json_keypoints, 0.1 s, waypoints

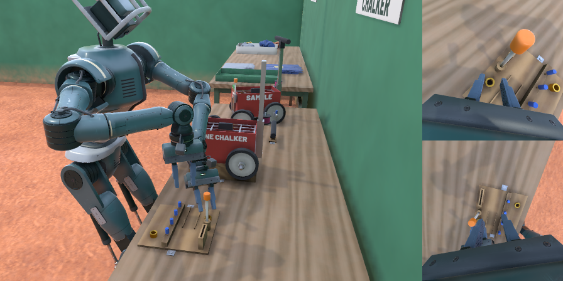R 426 -330 942, 6 -6 -100, -87 -50 -2, 38. L 467 -230 799, 33 -49 -81, -83 -56 1, 35. Base. Camera 734 -1207 1459, -23 89 -38, 97 25 0
{"right": {"points": [419.2, -322.3, 1061.4, 451.4, -315.3, 942.5, 401.3, -344.1, 941.2]}, "left": {"points": [427.6, -170.9, 895.9, 444.4, -245.4, 799.4, 489.7, -214.6, 799.0]}, "base": [0.0, 0.0, 0.000]}

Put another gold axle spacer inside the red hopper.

{"right": {"points": [419.2, -322.6, 1061.2, 451.8, -315.4, 942.4, 401.5, -343.8, 940.9]}, "left": {"points": [427.2, -171.2, 892.9, 444.6, -245.6, 796.4, 489.5, -214.3, 795.9]}, "base": [0.5, 0.4, 0.000]}
